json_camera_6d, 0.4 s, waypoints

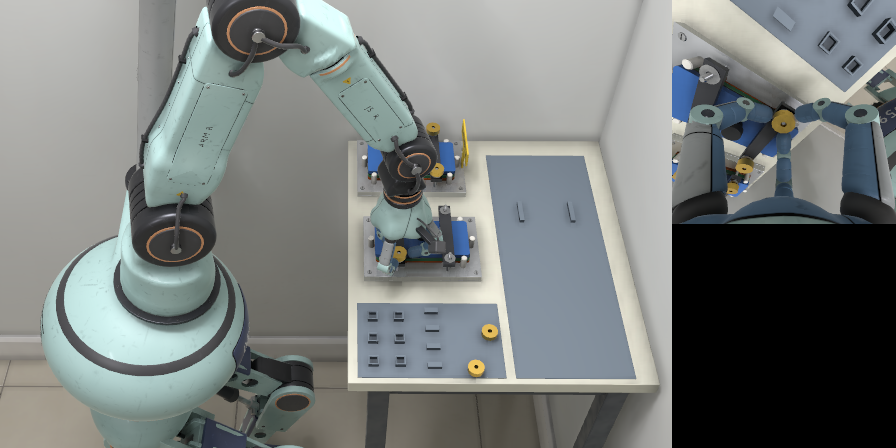R 103 53 1469, 1 65 76, -100 6 -4, 29, tips 0 -23 132, 19 11 133, -20 11 132. Base. Camera 1209, -1 -64 -77
{"arm": {"position": [0.103, 0.053, 1.469], "rotation": [0.069, 0.762, -0.644, -0.998, 0.058, -0.038], "gripper": 0.029, "thumb": [0.000, -0.023, 0.132], "index": [0.019, 0.011, 0.133], "middle": [-0.020, 0.011, 0.132]}, "base": [0.000, 0.000, 0.000]}

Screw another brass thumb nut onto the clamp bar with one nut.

{"arm": {"position": [0.103, 0.053, 1.470], "rotation": [0.054, 0.762, -0.645, -0.998, 0.047, -0.028], "gripper": 0.020, "thumb": [0.000, -0.020, 0.133], "index": [0.016, 0.010, 0.133], "middle": [-0.013, 0.008, 0.132]}, "base": [0.000, 0.000, 0.000]}
